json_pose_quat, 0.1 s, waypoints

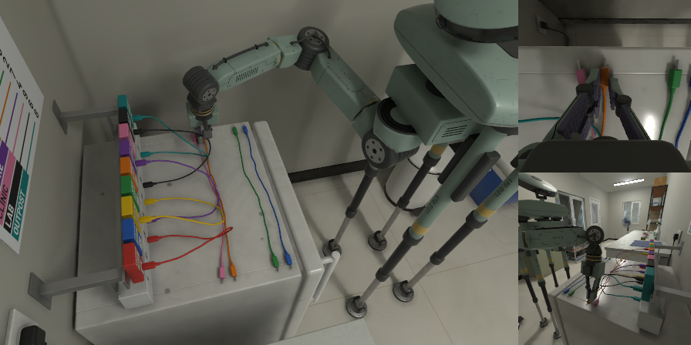R 688 -258 23, 0 -26 -97, -100 1 0, 11. Base. Camera 761 526 821, -20 -59 -78, -96 26 5
{"arm": {"position": [0.688, -0.258, 0.023], "rotation": [0.092, 0.699, -0.703, 0.093], "gripper": 0.011}, "base": [0.000, 0.000, 0.000]}

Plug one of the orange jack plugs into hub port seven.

{"arm": {"position": [0.675, -0.253, 0.054], "rotation": [0.082, 0.764, -0.632, 0.101], "gripper": 0.000}}
